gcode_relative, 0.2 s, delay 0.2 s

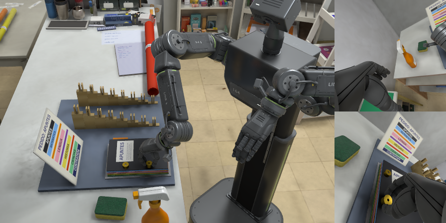R 557 -67 63, 0 0 -100, 48 -88 0, 14, tips 11 25 104, 20 53 105, 4 52 104, -8 35 48, -18 35 43. L 443 225 305, 0 0 -100, -100 0 0, 81, tips 13 10 103, 18 -89 104, 3 -90 105, -11 -90 102, -24 -88 86. Base. Camera 1039 564 990, -50 -56 -66, -75 66 1

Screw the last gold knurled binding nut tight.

T1 G91 G1 X0.6 Y-0.7 Z-0.3 A0.0 B-0.2 C15.0 S17.9
T1 M100 (thumb) -0.2 -4.2 0.7
T1 M100 (index) 0.1 2.8 0.2
T1 M100 (middle) 0.0 1.0 0.0
